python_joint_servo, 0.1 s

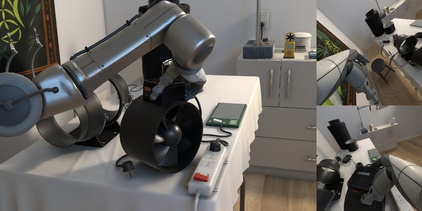R joints 36 47 34 58 57 -85 13, 669 -664 938, 23 67 -70, 89 -43 -12, 82, tips 11 2 134, 25 100 135, 6 100 135, -11 102 131. L joints 104 39 -78 110 70 -86 95, 635 -42 1139, 0 0 -100, -100 0 0, 104, tips 9 10 133, 25 -112 135, 6 -113 135, -11 -113 131. Torso joints 697. Camera -156 -943 1184, 89 33 -31, 33 -94 -5
right.servo_j([0.632, 0.826, 0.590, 1.005, 0.987, -1.488, 0.221])
right.gripper.move(0.082)
right.move_thumb(0.011, 0.002, 0.134)
right.move_index(0.025, 0.100, 0.135)
right.move_middle(0.006, 0.100, 0.135)
right.move_ring(-0.011, 0.102, 0.131)
left.servo_j([1.812, 0.680, -1.368, 1.918, 1.230, -1.496, 1.654])
left.gripper.move(0.104)
left.move_thumb(0.009, 0.010, 0.133)
left.move_index(0.025, -0.112, 0.135)
left.move_middle(0.006, -0.113, 0.135)
left.move_ring(-0.011, -0.113, 0.131)
torso.move(0.697)

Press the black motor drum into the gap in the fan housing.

right.servo_j([0.633, 0.827, 0.589, 1.004, 0.988, -1.488, 0.220])
right.gripper.move(0.079)
right.move_thumb(0.010, 0.000, 0.134)
right.move_index(0.025, 0.095, 0.135)
right.move_middle(0.006, 0.095, 0.135)
right.move_ring(-0.011, 0.097, 0.131)
